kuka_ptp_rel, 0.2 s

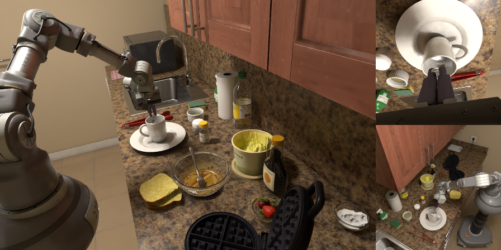R joints -76 55 -53 104 -94 -51 74, 435 390 176, 10 38 -92, -99 13 -5, 7. Torso joints 310. Camera 308 -637 667, 23 84 -49, 94 -31 -10

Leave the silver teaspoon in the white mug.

PTP_REL {A1 -0.56, A2 4.26, A3 -2.29, A4 -8.01, A5 -9.03, A6 -4.71, A7 9.66}
GRIP(0.5)
